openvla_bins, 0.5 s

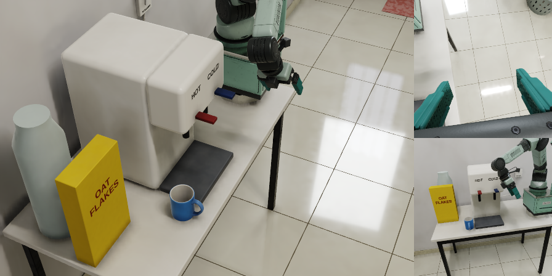R 241 -158 1844, 38 40 84, 87 16 -47, 94. Camera 1492, -2 -73 -68

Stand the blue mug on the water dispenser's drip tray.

106 174 165 115 38 59 255
